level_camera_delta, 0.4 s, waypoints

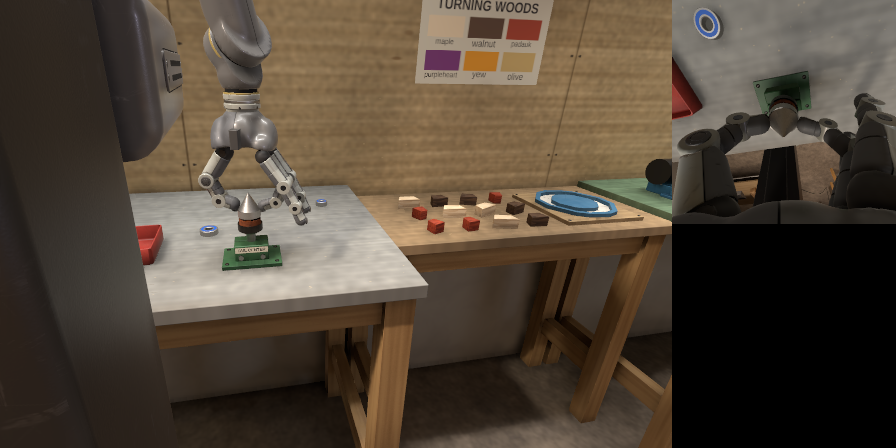R -155 244 661, 0 100 0, 100 0 -4, 33, tips 0 -30 159, 30 99 175, 0 26 161, -30 99 175. Camera 1169, 1 38 92, 100 -2 0

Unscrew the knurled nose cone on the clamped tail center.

R500501499500404500485t500522487i500500500m500464476r500500500
